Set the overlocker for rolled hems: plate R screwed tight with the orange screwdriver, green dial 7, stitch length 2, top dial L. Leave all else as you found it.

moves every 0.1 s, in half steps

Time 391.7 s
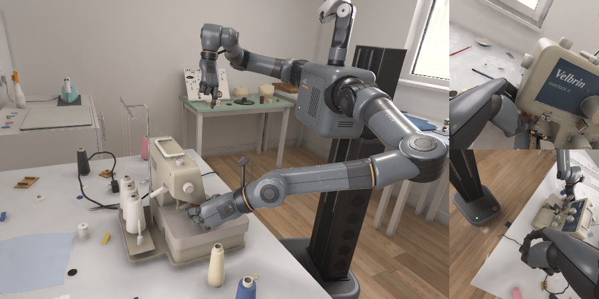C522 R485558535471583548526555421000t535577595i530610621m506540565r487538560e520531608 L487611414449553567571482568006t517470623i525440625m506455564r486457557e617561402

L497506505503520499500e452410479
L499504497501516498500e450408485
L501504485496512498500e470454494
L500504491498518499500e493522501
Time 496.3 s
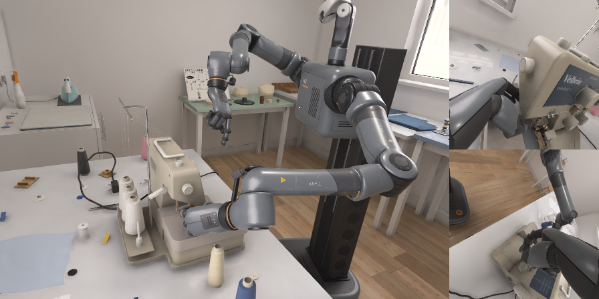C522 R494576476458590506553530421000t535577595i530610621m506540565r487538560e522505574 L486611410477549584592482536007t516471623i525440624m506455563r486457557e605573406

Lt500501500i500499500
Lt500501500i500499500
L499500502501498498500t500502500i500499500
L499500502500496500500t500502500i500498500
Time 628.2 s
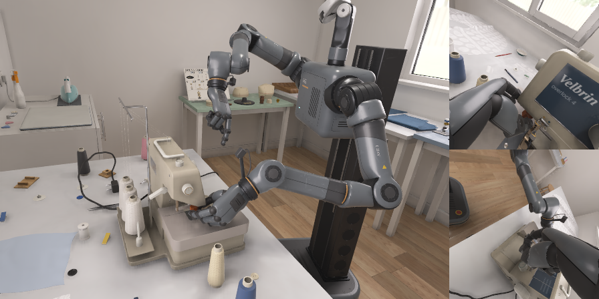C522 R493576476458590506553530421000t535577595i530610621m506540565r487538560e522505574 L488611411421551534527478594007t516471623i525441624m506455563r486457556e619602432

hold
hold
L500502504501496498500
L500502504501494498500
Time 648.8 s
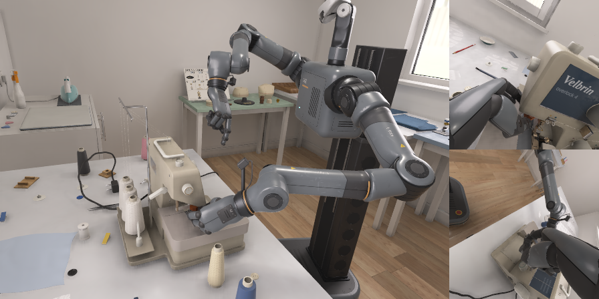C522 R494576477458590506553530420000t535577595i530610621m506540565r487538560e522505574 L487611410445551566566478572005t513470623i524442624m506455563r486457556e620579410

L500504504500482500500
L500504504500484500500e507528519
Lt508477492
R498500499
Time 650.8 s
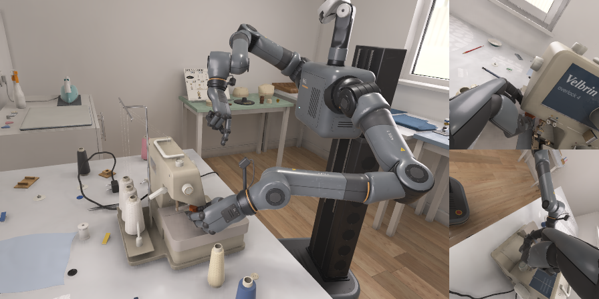C522 R493576476458590506553530420000t535577595i530610621m506540565r487538560e522505574 L488612409441551562561479576006t517470623i525441624m506455563r486457556e622581412

Lt504491498i499509497
Lt503493498i499508497
hold
Lt502494499i499507498
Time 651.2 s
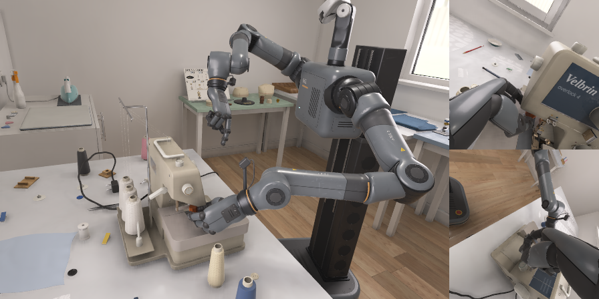C522 R493576476458590506553530421000t535577595i530610621m506540565r487538560e522505574 L488612410441551562561479576006t518470623i525440625m506455563r486457556e622581412

Lt502495499
hold
Lm500500501r500500501
hold
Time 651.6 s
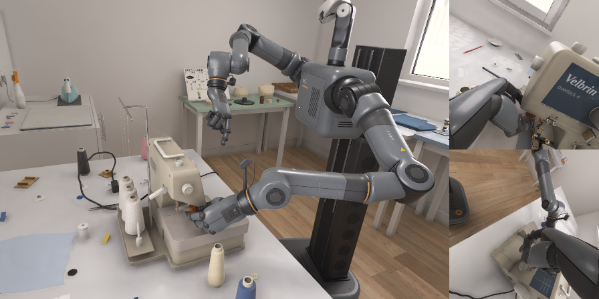C522 R493576476458590506553530421000t535577595i530610621m506540565r487538560e522505574 L488612410441551562561479576007t518471623i525440625m506455563r486457556e622581412

L500500500i499506498
Lt501495499
L503500499
hold
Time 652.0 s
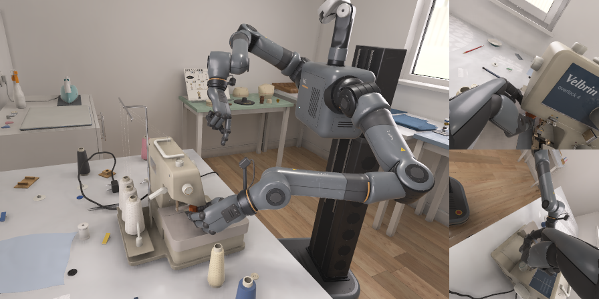C522 R493576476458590506553530420000t535577595i530610621m506540565r487538560e522505574 L488612409441551562561479576007t518471623i525440625m506455564r486457557e622581412

L503500499
hold
L503500499
hold
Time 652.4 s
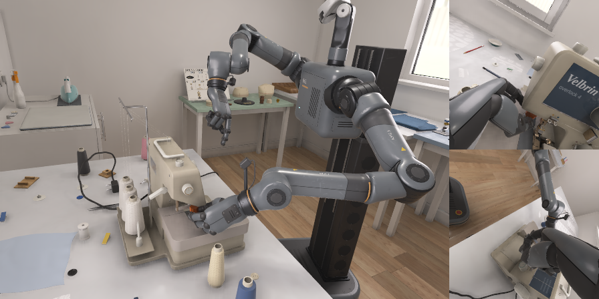C522 R493576477458590506553530420000t535577595i530610621m506540565r487538560e522505574 L488612409441551562561479576007t518471623i525440625m506455564r486457557e622581412

hold
hold
hold
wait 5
Lt500498499i500503499
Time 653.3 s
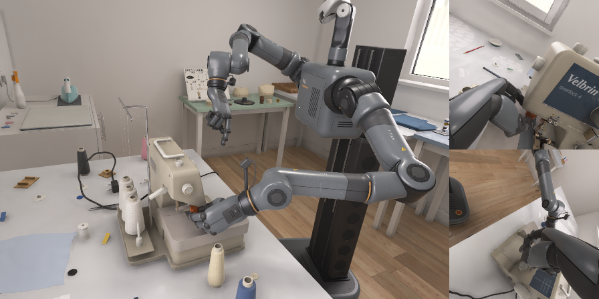C522 R493576476458590506553530420000t535577595i530610621m506540565r487538560e522505574 L488612409441551562561479576007t518471623i525440625m506455564r486457557e622581412

Lt500499500i500501500
Lt500501500i500499500
Lt500502500i500498500
Li500497500
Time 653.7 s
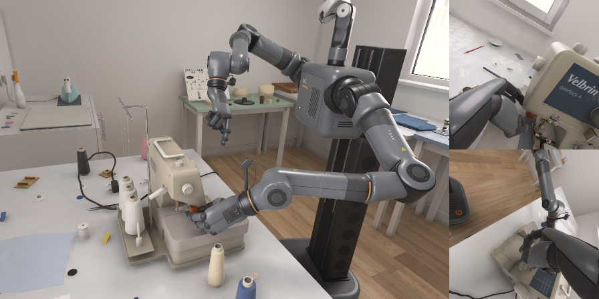C522 R493576476458590506553530420000t535577595i530610621m506540565r487538560e522505574 L488612409441551562561479576010t517473623i525439625m506455564r486457557e622581412

Lt500503500i500497500
Li500497500
Lt500501500
hold
Lt501499500
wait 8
Lt499502500i500495500m500501504r500501503
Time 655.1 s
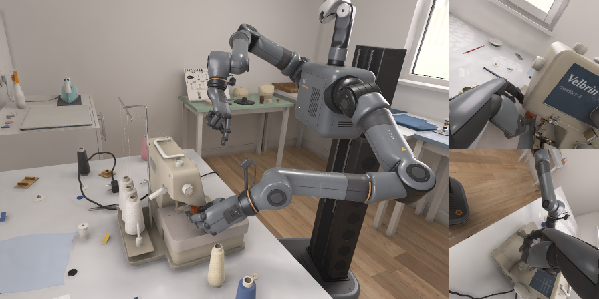C522 R493576476458590506553530420000t535577595i530610621m506540565r487538560e522505574 L488612409441551562561479576012t518474623i525435625m506455564r486457557e622581412

Lm500500506r500501505
Lt499502500m500500506r500502507
Li500499500m500500506r500500505
L502500501500498500500m500501505r500500505
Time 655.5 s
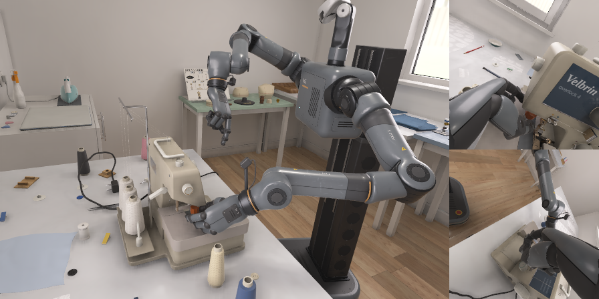C522 R493576477458590506553530420000t535577595i530610621m506540565r487538560e522505574 L488611409441551562561479576016t517476623i526431625m506456571r487459563e622581412

L503500504499494502500r500500505
L502500505499490502500r500500505
L499498506499488502500r500501504
L499498506500486500500
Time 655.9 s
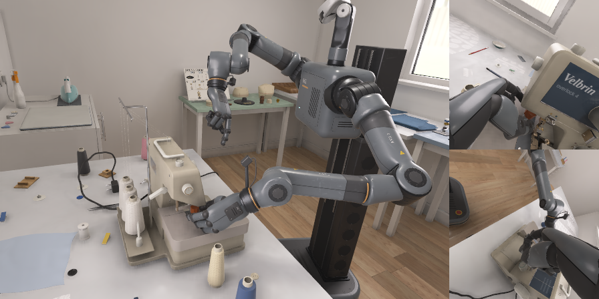C522 R493576477458590506553530420000t535577595i530610621m506540565r487538560e522505574 L489611410436551558557480580016t517476623i526431625m506457574r487459569e623586416

L497498507500482500500
L497496507501480503500
L497498507501482503500r500500498
L499498506500482500500r500500497
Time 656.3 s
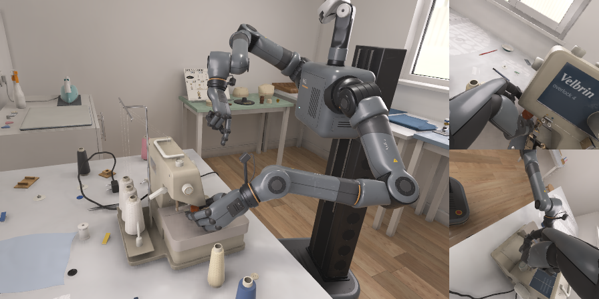C522 R493576477458590506553530420000t535577595i530610621m506540565r487538560e522505574 L488611411429550549546480587016t517476623i526431625m506457574r487460570e622594423

L500500504500484500500
L499500502500488500500
hold
hold
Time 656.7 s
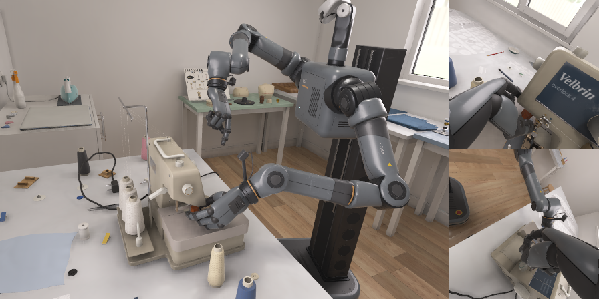C522 R493576476458590506553530421000t535577595i530610621m506540565r487538560e522505574 L488611411425551543538480590016t516476623i526431625m506457574r487460567e621599428

Lt501501501
hold
hold
Lt501501500
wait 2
L500500500500498500500t501495500i500505500
L500500500500496500500
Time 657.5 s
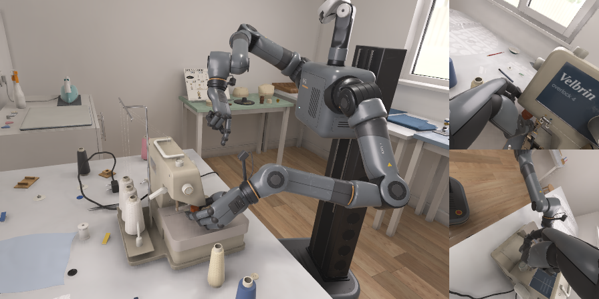C522 R493576476458590506553530421000t535577595i530610621m506540565r487538560e522505574 L488611411425551542537480591014t516475624i525433625m506457574r487460567e621599428

L499500502500494500500t500498500i499506500
R500500500 L499500502500492500500t501500500i500506500
L499502502500492500500i500506500
L497502501500494500500i499506500
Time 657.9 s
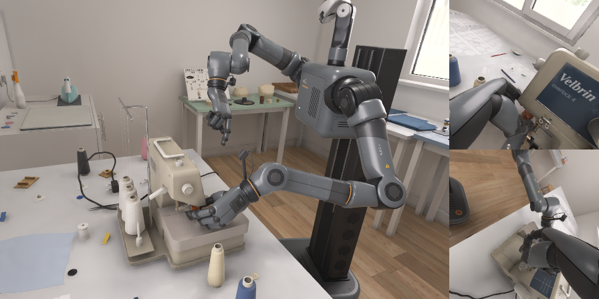C522 R494576476458590506553530420000t535577595i530610621m506540565r487538560e522505574 L488611411423551539533480592011t516476624i525440625m506457574r487460567e621601430

L497500501500496500500i499506500
Lt502494499i500504499r500500499
Lt502490498i500506497m500500497r500500497
hold
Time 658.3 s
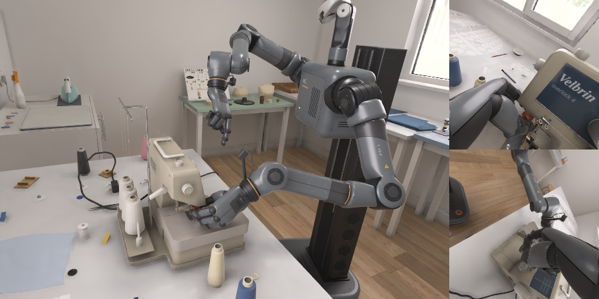C522 R494576476458590506553530421000t535577595i530610621m506540565r487538560e522505574 L488610411422550538532480593009t515475624i524443625m506456573r487460565e620601431

Lm500500497r500500497
Lm500500497r500500497
Lm500500497r500500497
Lm500500497r500500497
